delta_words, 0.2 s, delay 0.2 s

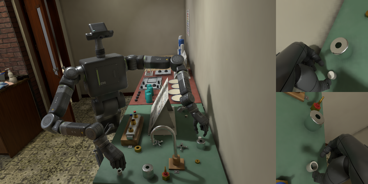R -176 696 767, 0 100 0, 84 0 -55, 21, tips 15 22 124, 15 73 126, 6 44 74, -10 40 66, -22 39 59. L 308 702 996, 0 100 0, -67 0 75, 19, tips 15 -23 124, 15 -70 125, 6 -44 75, -10 -40 66, -21 -39 60. Base. Camera 747, -4 36 93, 99 11 0

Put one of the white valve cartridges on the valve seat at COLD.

R right 0t500500500i500499499m500500500r500500500l500500500 L left 2 down 11 away 1 close 1t500500500i500500500m499500500r500500501l500500500 B500500500
